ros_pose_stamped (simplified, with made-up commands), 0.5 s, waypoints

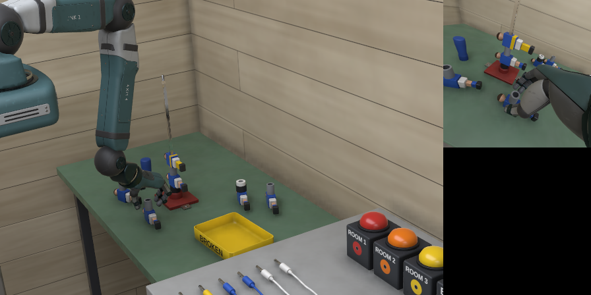R 420 193 755, 3 40 -91, 100 -8 0, 42, tips 15 18 124, 22 75 125, 4 75 125. Base. Camera -279 -1469 1600, 46 81 -37, 85 -52 -8
pose: {position: {x: 0.4203, y: 0.1927, z: 0.7555}, orientation: {x: -0.719, y: -0.663, z: -0.152, w: 0.140}}
gripper: {position: 0.0417}
thumb: {thumb_x: 0.0149, thumb_y: 0.0184, thumb_z: 0.1244}
index: {index_x: 0.0215, index_y: 0.0750, index_z: 0.1251}
middle: {middle_x: 0.0042, middle_y: 0.0751, middle_z: 0.1247}
base: {forward: 0.0000, left: 0.0000, turn_left: 0.000}

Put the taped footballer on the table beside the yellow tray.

pose: {position: {x: 0.4195, y: 0.1878, z: 0.7659}, orientation: {x: -0.722, y: -0.660, z: -0.153, w: 0.139}}
gripper: {position: 0.0434}
thumb: {thumb_x: 0.0149, thumb_y: 0.0170, thumb_z: 0.1243}
index: {index_x: 0.0215, index_y: 0.0770, index_z: 0.1250}
middle: {middle_x: 0.0043, middle_y: 0.0768, middle_z: 0.1247}
